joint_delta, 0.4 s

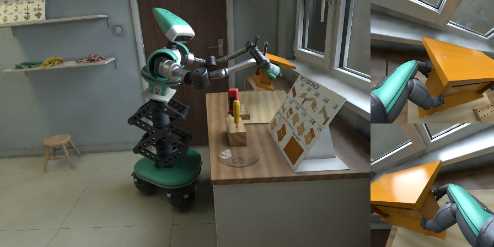R joints 91 39 -59 64 -75 62 -139, 710 -134 938, -18 84 -51, 95 2 -30, 63, tips 20 9 124, 23 87 125, 5 87 125, -10 43 56, -22 42 51. L joints 78 34 -34 70 -96 71 -132, 703 141 938, -13 -85 -51, -95 -3 30, 63, tips 19 -8 125, 24 -86 125, 5 -86 125, -11 -43 56, -22 -42 51. Torso joints 133. Base. Camera 519 -1814 1291, -19 92 -36, 98 17 -9

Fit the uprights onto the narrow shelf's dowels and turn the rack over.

R529477493442543602611485t504544489i500478498m500476495r500500500l500500500 L535486495447545590613485t505457490i499523497m501520496r500500500l501501500 B500500500
